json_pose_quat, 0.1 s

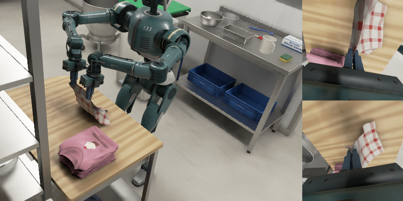R 515 -34 984, 17 18 -97, -99 1 -17, 4. L 510 96 973, 15 -1 -99, -99 0 -15, 4. Base. Camera 1255 1126 1892, -62 -52 -58, -71 69 14
{"right": {"position": [0.515, -0.034, 0.984], "rotation": [0.123, -0.704, 0.700, 0.002], "gripper": 0.004}, "left": {"position": [0.510, 0.096, 0.973], "rotation": [0.051, -0.704, 0.706, -0.056], "gripper": 0.004}, "base": [0.000, 0.000, 0.000]}

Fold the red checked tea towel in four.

{"right": {"position": [0.513, -0.034, 0.990], "rotation": [0.125, -0.704, 0.700, 0.000], "gripper": 0.005}, "left": {"position": [0.508, 0.097, 0.978], "rotation": [0.057, -0.704, 0.705, -0.058], "gripper": 0.001}}
